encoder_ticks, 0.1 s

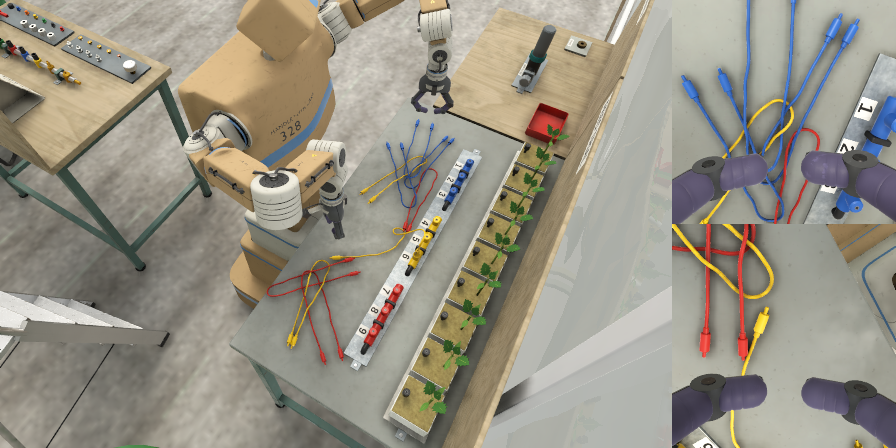R joints 114 22 -110 128 -68 10 50, 293 -170 996, 0 0 -100, -81 59 1, 18, tips 0 -18 130, 0 17 131. L joints 127 47 -121 119 -74 15 -2, 358 327 1042, 7 1 -100, 94 34 6, 18, tips 0 18 130, 0 -17 130. Torso joints 554. Base. Camera 635 -729 2083, -27 45 -85, 86 51 0
3346,2296,793,3506,1278,2166,2622,18,0,-18,130,0,17,131,3493,2587,667,3405,1202,2222,2027,18,0,18,130,0,-17,130,554,0,0,2048

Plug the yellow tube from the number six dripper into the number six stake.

3342,2288,770,3486,1292,2158,2299,18,0,-17,130,0,17,131,3494,2587,668,3405,1201,2223,2026,18,0,17,130,0,-17,130,553,0,0,2048
